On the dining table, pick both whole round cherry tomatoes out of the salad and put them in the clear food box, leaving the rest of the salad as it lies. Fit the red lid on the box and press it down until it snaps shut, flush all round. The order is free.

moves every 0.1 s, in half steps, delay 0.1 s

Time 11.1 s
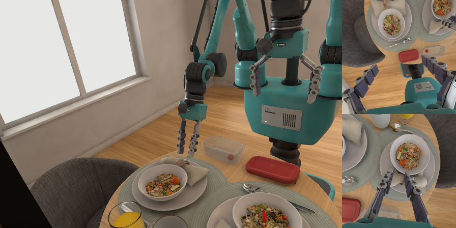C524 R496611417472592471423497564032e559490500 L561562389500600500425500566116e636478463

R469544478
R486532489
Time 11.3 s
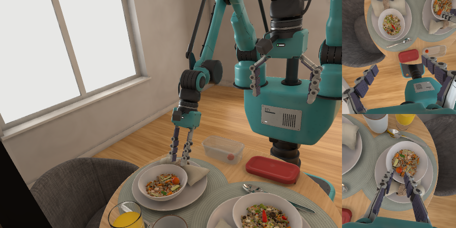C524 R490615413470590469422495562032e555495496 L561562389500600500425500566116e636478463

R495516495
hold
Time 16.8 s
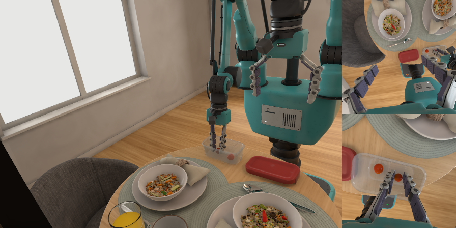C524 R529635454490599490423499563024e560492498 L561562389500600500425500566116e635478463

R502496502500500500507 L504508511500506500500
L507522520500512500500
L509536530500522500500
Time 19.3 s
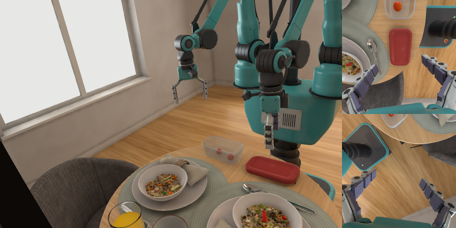C524 R510601503501600499400501495116e579474538 L569611419505600496551501586116e626481463

L505564507500528500500
R502498502 L502550502500516500500
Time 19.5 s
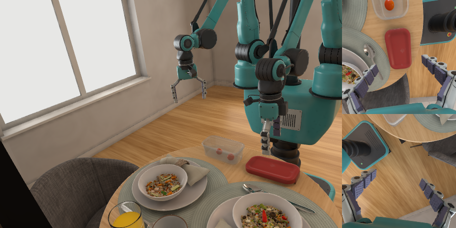C524 R509601504500600499400500494116e580474538 L569618420505600496561500579116e622484461

L502534502
L502518500
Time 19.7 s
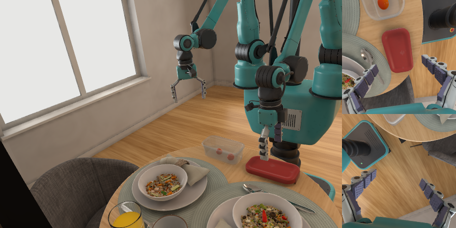C524 R509601504500600500400500494116e580474538 L570623420504600495566501575116e618486458

hold
hold
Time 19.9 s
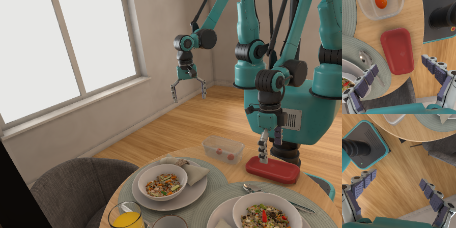C524 R509601504500600500400500494116e580474538 L569626421504600495566501575116e617487457

hold
hold
hold
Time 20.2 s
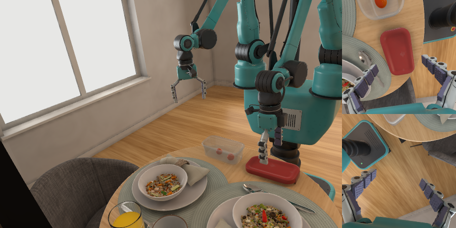C524 R509601504500600500400500494116e579474538 L570626420504600496566500575116e616488457

L502496500
L504494501
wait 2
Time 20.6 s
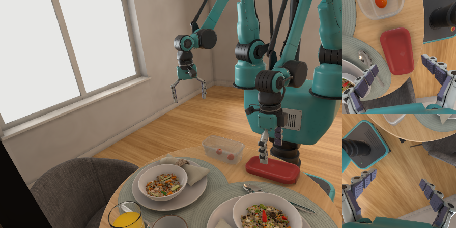C524 R509601504500600500400500494116e579474538 L570626420504600496566500575116e616487457

hold
L502520500
L502544498
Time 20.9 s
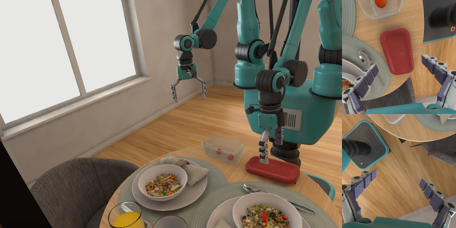C524 R509601504500600500400500494116e579474538 L570625420504600496566500575116e617487457

L502562498
L502564498
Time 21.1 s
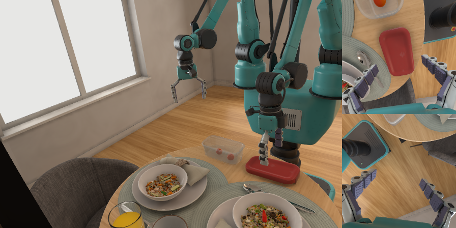C524 R509601504500600500400500494116e579474538 L570629421504600496566500575116e614489456

L502554500
L502542500
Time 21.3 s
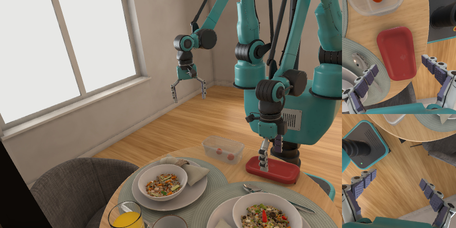C524 R509601504500600500400500494116e579474538 L570635420504600495566501575116e610493453

L502526500
L502516500
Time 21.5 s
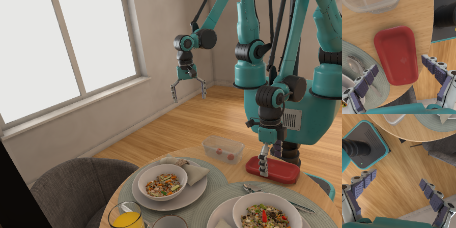C524 R509601504500600500400500494116e580474538 L570639420504600495566501575116e607496450

hold
hold
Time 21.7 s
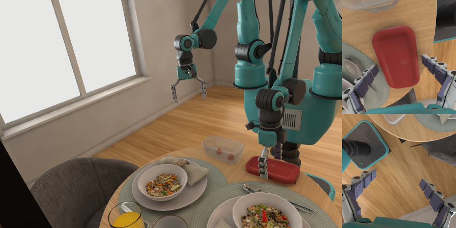C524 R509601504500600500400500494116e580474538 L570641420504600496566500575116e606498450

hold
L502498500502500500477
hold
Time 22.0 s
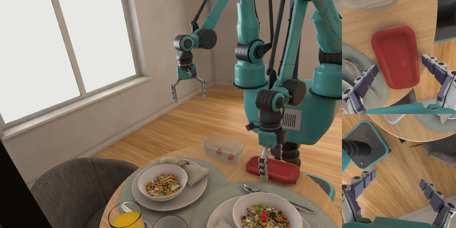C524 R509601504500600500400500494116e580474538 L570641420504600496566500575116e605498449

hold
hold
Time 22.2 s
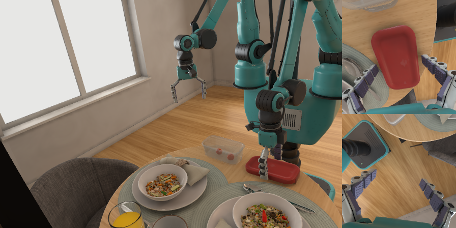C524 R509601504500600500400500494116e579474538 L570641420504600496566500575116e606498449

L502496500
hold
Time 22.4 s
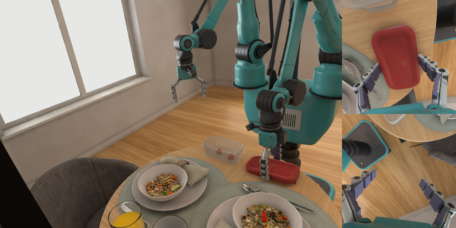C524 R509601504500600500400500494116e579474538 L570641420504600496566500575097e606498449

L502494500
L502488500500500500495
L502476500
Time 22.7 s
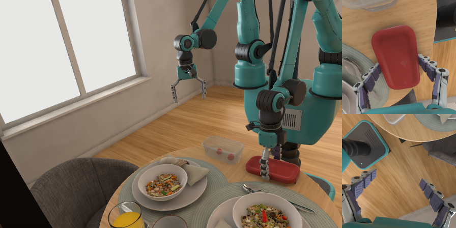C524 R509601504500600500400500494116e579474538 L570641420504600496566500575097e606498449

L502458500
L502442502502500502500
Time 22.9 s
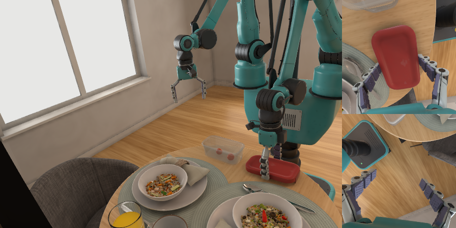C524 R509601504500600500400500494116e579474538 L570640420505600497566500575097e606497450

L497426506505500505500
L492418509507500507500
